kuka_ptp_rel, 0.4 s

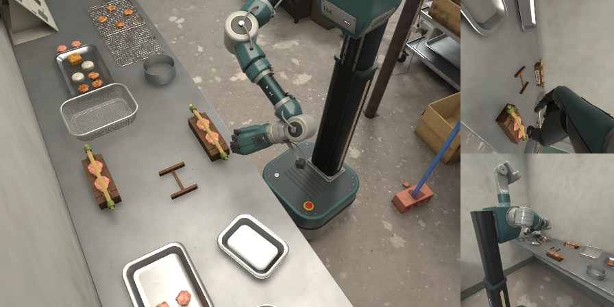R joints 74 -8 -109 74 41 -115 77, 501 54 147, -10 -73 -67, 99 -14 1, 17, tips 15 24 125, 15 69 125, 6 44 74, -10 40 66, -21 39 60. Torso joints 800. Base. Camera 1009 662 1134, -37 -48 -80, -79 62 -1

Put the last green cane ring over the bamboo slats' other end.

END
